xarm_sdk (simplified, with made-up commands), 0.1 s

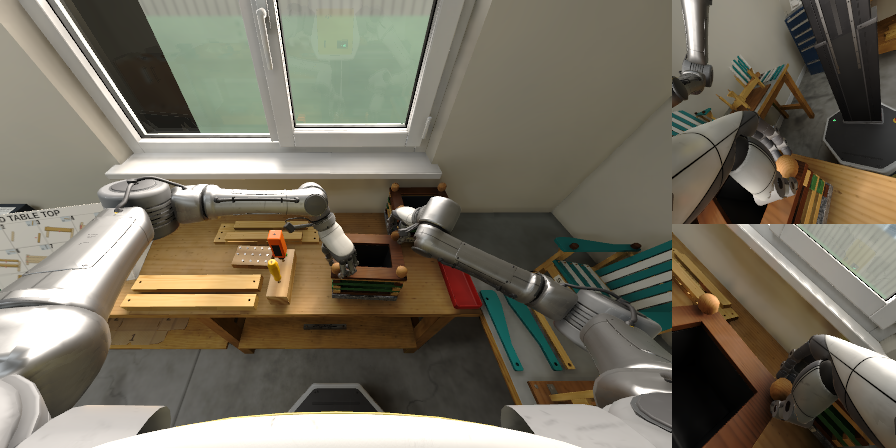R 605 -207 190, 0 0 -100, 96 27 0, 31, tips 15 28 134, 26 74 135, 6 76 135, -11 71 132. L 481 -4 190, 0 0 -100, 70 71 0, 31, tips 15 -27 134, 25 -74 135, 6 -75 135, -12 -70 131. Base. Head 0 49. Camera 134 -1 788, 66 0 -75, 0 -100 0
right.set_servo_cartesian([605.5, -207.1, 190.0, 179.9, -0.1, 105.6])
right.set_gripper_position(253)
right.move_thumb(14.8, 28.0, 134.1)
right.move_index(25.6, 74.4, 135.3)
right.move_middle(6.5, 75.7, 135.5)
right.move_ring(-11.1, 71.2, 131.7)
left.set_servo_cartesian([480.8, -4.2, 190.3, -179.8, 0.1, 135.5])
left.set_gripper_position(257)
left.move_thumb(14.7, -27.0, 133.8)
left.move_index(25.0, -73.7, 135.4)
left.move_middle(5.7, -75.4, 134.9)
left.move_ring(-11.8, -70.5, 131.4)
base.move(0.0, 0.0, 0.0)
head.move(-0.1, 48.6)

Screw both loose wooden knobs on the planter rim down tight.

right.set_servo_cartesian([605.6, -206.7, 190.0, 179.9, -0.1, 109.6])
right.set_gripper_position(266)
right.move_thumb(15.1, 26.4, 134.1)
right.move_index(25.5, 74.8, 135.2)
right.move_middle(6.5, 76.4, 135.5)
right.move_ring(-11.1, 74.2, 131.7)
left.set_servo_cartesian([481.0, -4.9, 190.4, -179.8, 0.0, 139.5])
left.set_gripper_position(258)
left.move_thumb(15.0, -27.1, 133.9)
left.move_index(25.1, -74.2, 135.4)
left.move_middle(5.7, -74.5, 134.0)
left.move_ring(-11.8, -70.8, 131.4)
base.move(-0.1, 0.1, 0.0)
head.move(-0.2, 48.6)
